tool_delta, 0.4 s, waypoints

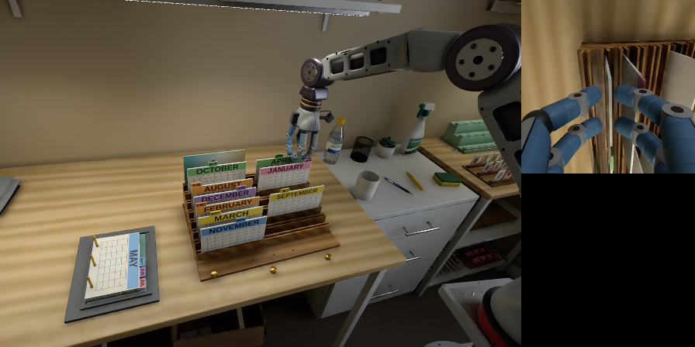R 165 481 792, -7 99 -9, 36 -6 -93, 11, tips 18 -14 146, 18 14 146, -18 14 146, -18 -14 146. Base. Camera 1458, 6 58 81, 100 -10 0

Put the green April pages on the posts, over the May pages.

R500500503501499501489t500508500i500494500m500494500r500507500 B500500500
